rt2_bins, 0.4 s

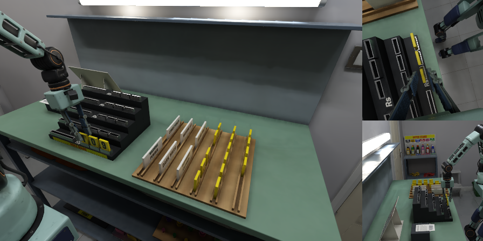R 378 181 83, -1 -17 -98, -100 1 1, 30. Base. Camera -7 -391 505, 78 32 -53, 39 -92 1

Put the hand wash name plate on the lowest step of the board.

0 142 104 173 129 129 156 200 128 128 128
